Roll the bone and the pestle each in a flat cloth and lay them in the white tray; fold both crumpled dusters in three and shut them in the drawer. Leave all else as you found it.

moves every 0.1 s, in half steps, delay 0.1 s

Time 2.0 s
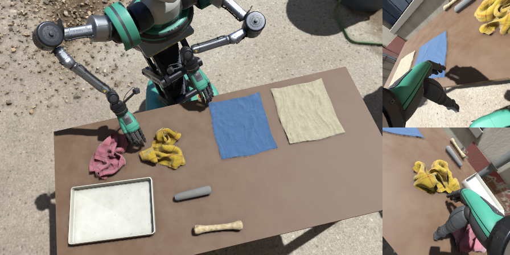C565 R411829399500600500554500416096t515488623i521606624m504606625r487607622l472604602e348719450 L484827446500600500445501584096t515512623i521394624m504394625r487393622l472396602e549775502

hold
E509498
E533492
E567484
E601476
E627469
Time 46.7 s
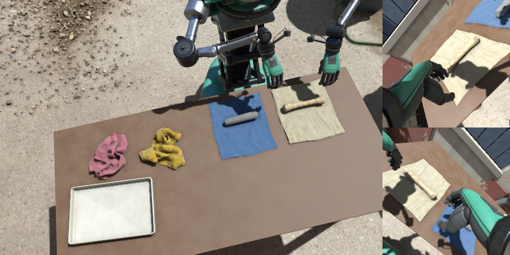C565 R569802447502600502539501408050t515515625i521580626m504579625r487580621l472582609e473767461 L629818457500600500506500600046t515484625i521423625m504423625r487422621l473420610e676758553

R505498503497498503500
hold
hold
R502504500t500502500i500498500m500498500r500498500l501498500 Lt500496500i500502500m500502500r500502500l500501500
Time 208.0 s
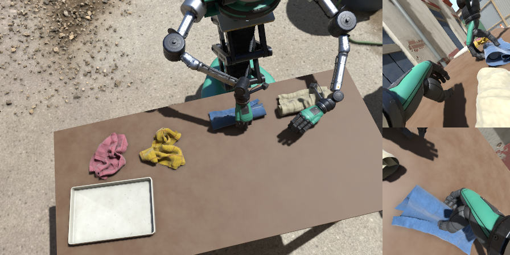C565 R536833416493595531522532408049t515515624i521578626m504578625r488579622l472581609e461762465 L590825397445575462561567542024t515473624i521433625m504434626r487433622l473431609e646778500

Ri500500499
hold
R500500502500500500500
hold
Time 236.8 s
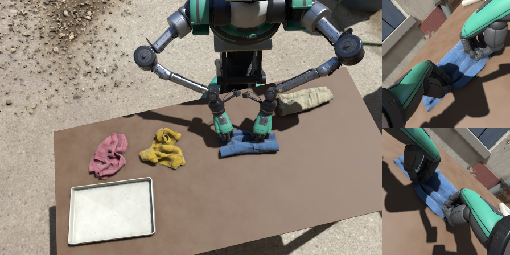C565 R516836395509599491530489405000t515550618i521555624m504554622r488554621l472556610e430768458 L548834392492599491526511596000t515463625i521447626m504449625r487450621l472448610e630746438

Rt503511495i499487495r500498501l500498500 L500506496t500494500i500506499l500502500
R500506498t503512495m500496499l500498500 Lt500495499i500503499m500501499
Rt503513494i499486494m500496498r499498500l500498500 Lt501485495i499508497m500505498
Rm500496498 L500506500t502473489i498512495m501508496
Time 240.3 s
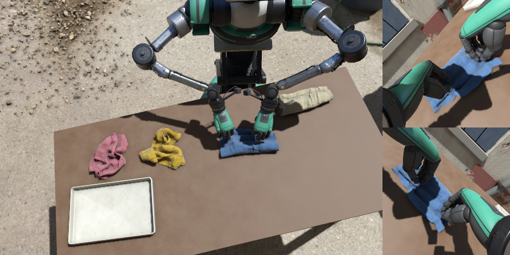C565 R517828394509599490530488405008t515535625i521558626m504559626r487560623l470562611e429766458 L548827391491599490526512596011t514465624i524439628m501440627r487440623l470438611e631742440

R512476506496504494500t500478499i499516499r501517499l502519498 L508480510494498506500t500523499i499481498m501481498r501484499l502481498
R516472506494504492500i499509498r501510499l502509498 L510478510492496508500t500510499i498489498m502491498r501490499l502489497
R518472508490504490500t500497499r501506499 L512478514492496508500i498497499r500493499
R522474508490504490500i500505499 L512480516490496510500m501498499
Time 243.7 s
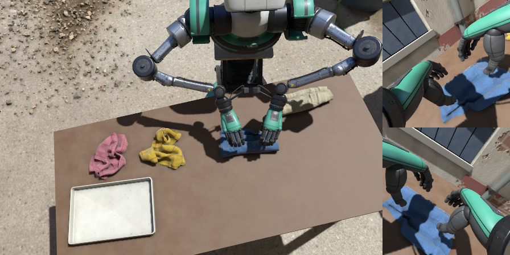C565 R527817384524593474518469407062t515509624i521585626m504585626r488586622l472587609e430770446 L553818384476593473516531594064t515493625i521414625m504413625r487414622l472411609e645746437

hold
hold
hold
hold
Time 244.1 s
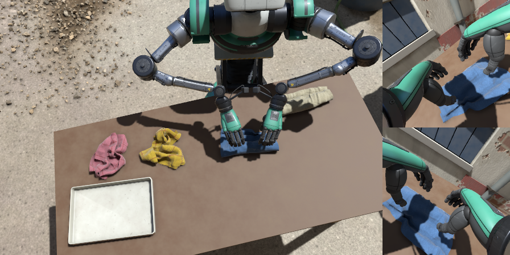C565 R527817384524593474518469407062t515509624i521585626m504585626r488586622l472587609e430770446 L553817385476593473516531594064t515493625i521414625m504413625r487414622l472411609e645746437

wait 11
R500500500
R500502498 L500502496
R500506494 L500504492
R502512486 L502510484
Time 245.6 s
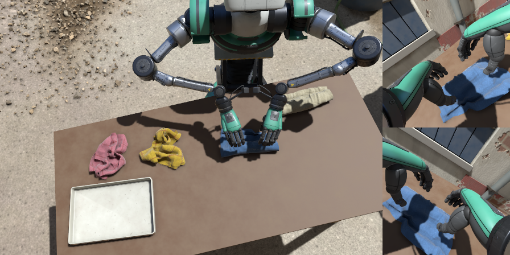C565 R527817384524593474518469407062t515509624i521585626m504585626r488586622l472587609e430770446 L553818384477593473516531594064t515493625i521414625m504413625r487414622l472411609e645746437

R504518478 L502514478502500500500
R504524472502500500500 L504520470
R502526472 L502522468
R502526478 L502524474
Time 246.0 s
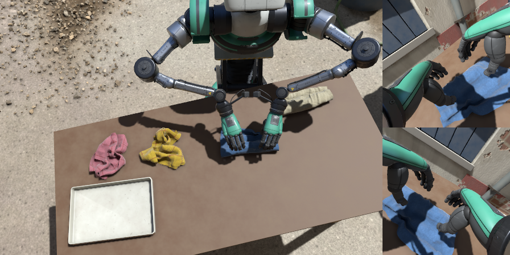C565 R528821380524594475518470406062t515509624i521585626m504585626r488586622l472587609e432771444 L553820380477594474516530594064t515493625i521414625m504413625r487414622l472411609e644747436

R500524484 L502522482
R500522490 L502522490e494506494
R500522496 L500520494
R502522500 L500522498500500500500
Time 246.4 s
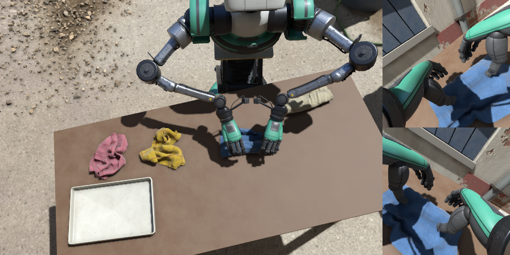C565 R528826376524594475518470406062t515509624i521585626m504585626r488586622l472587609e433773443 L554825376476594474516530594064t515493625i521414625m504413625r487414622l472411609e642750434

R500522500 L500522502
R500518500 L502518500
R500516500 L500516500
R500512500 L500512500
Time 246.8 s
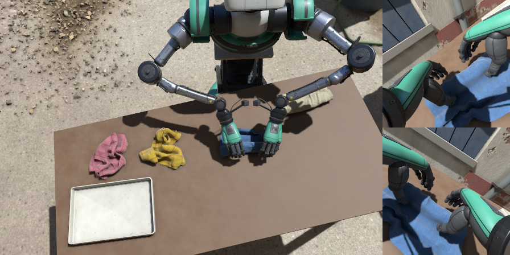C565 R528830376524594475518470406062t515508624i521585626m504585626r488586622l472587609e434776443 L554829376476594474516530594064t515493625i521414625m504413625r487414622l472411609e641752433

R500508500 L500508502
hold
hold
L500502500
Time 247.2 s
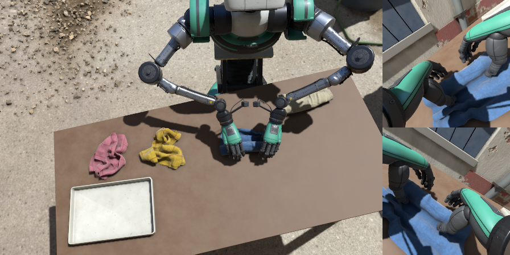C565 R528832376524594475518470406062t515509624i521585626m504585626r488586622l472587609e434777444 L554831376476594474516530594063t515492625i521414625m504413625r487414622l472411609e641753433

hold
Lt499501499
R500500500502502500500t500506500i500495500m500494500r500495500l500495500 L500502500502500500500t499496500i500506500m500506500r500505500l500507500
Rt500512500i500489500m500489500r500489500l500489500 Lt500490500i500512500m500511500r500511500l500513500
R500500498504500500500t500512500i500488500m500488500r500488500l500489500 L500502498504500500500t500488500i500512500m500512500r500512500l500513500
R500502498506500500500t500511500i500488500m500487500r500488500l500490500 L500502498504500500500t500489500i500512500m500512500r500512500l500512500
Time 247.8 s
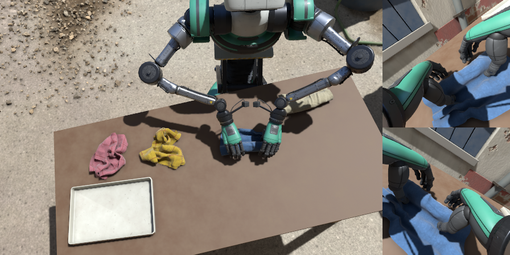C565 R528832376524594476518471406052t515513624i521580626m504580626r488581622l472581610e435777443 L554831376476594475516529594054t515489625i521420625m504419625r487419622l472419609e641753433

R500502498506500500500t500510500i500487500m500487500r500488500l500489500 L500502498506500500500t500490500i500512500m500512500r500512500l500513500
R500502500506500500500t500510500i500487500m500488500r500487500l500489500 L500502500506500500500t500490500i500512500m500512500r500512500l500512500
R500502500506500500500t500499499i500497499m500493499r500494500l500495500 L500502500506500500500t500494499i500504499m500501499r500505500l500503500
R500504500506500500500t500509498i500492498m500495498r500494500l500493500e502490492 L500504500506500500500t501479496i500512497m501505498r500504500l500501500
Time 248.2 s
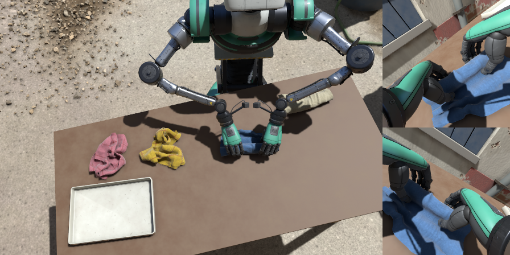C565 R528833376524595479518475405034t515519625i521570627m504566627r488565622l472567610e435776443 L554832375476595479516525595038t515484625i521429627m503432626r487434622l472435609e641752433

R500504500506500500500t501522495i500486496m501492497r500494500l500493500 L500504500506500500500t502468492i499517495m501509497r500504499l500501500
R500502500506500500500t502533492i500481495m501490496 L500504500506500500500t502465490i499520495m501510497
R500502500t503536490i499479494m501489496 L500504500m500510497
R500502500504498500500 L500504500504500500500r501506498
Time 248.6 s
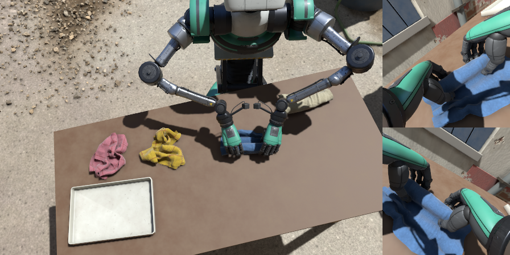C565 R528833376524596483517479404032t516519625i521568626m504564626r488559622l472559610e435774441 L554832376476596483516521596037t516483625i520430626m504433625r487436622l472437609e640751432

Rt502535489r500498499 Le494494496
Lt502465490i500520494m500510497l500501500
R502502500 Lr501505498
Lm501511497
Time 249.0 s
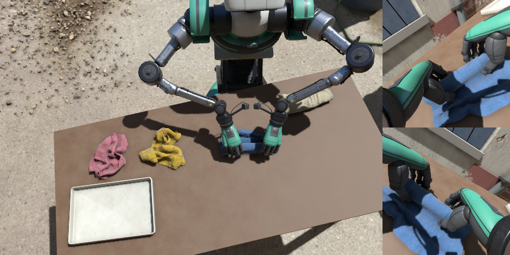C565 R528833376524596485518480404032t516520625i520568626m504565626r487559622l472558610e435774441 L554832376476596484516520597036t516483625i520430626m504433625r487436622l472438609e640750432

Rr500497499
Ri500478493 Lr500504499
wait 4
R502500500502500500500 L500502498502500502500
R502498498504500500500 L500500498504500502500
R502494496506500500500 L500496496506500500500
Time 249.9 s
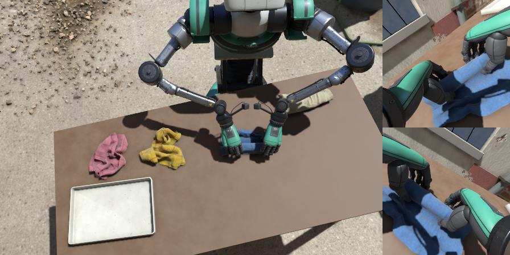C565 R528833376524596485518481403032t516520625i521569626m504565626r487558622l472558610e435774441 L554832376476596485516519597036t516483625i521430626m504433626r487436622l472438609e640750432

R502490496510498500500 L500492496508500500500
R502484494512498500500t502535489m500488495l501499500 L500486494512500500500
R502480494514500500500 L498482494514500500500t501464489i499520494r501505499l500501500e494480498
R500480496514500500500 L498480494514500500500e498484500
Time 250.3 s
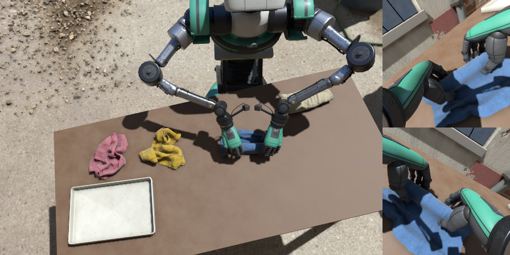C565 R528832376524597491518487403032t516520625i521568626m504565626r487558622l472558610e436772440 L554831375476597491516513598036t517483625i521430626m504433626r487436622l472438609e639747432

R500484496512500500500 L498484496512500500500e498490500
R502490498508500500500 L498488496508500500500
R502492498504500500500 L498490496m500511496
hold
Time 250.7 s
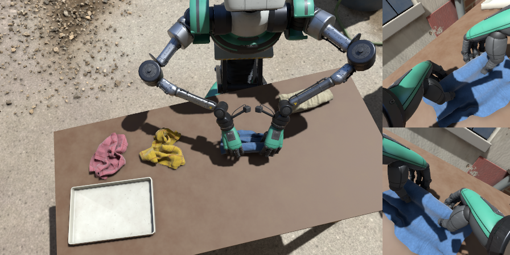C565 R528829375524597499517495402032t516520625i521568626m504565626r487558622l473557610e437769438 L554828374476597499516505599036t516483625i520430626m504433626r488436622l472439609e638745432

R502498502502498500500 Li500520494
hold
L500496500500500502500
hold
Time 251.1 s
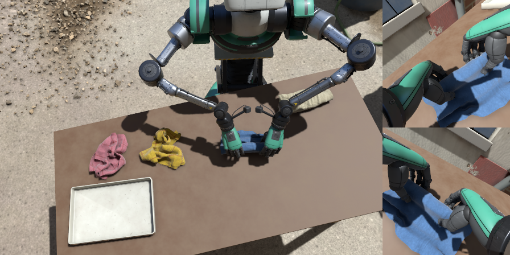C565 R528829375524597500518496402032t516520625i521568626m504565626r487558622l473557610e437768438 L554828374476597500516504599036t516483625i520430626m504433626r488436622l472439609e638744432

hold
hold
R500498502502500500500 L498498500502500500500
R500498502504500500500 L498496500504500500500
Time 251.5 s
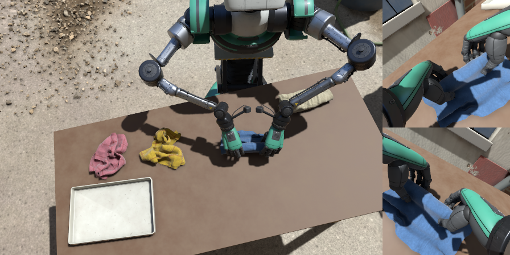C565 R528829375524597500518496402032t516520625i521568626m504565626r487558622l473557610e437768438 L554828374476597500516504599036t516483625i520430626m504433626r488436622l472439609e638744432

R500496500510500500500 L500496498508500500500
R502494498514500500500 L500494496512500500500e494498496
R500492496518500500500 L500492494518500500500
R500494496522498500500 L500492494520500500500e494496496
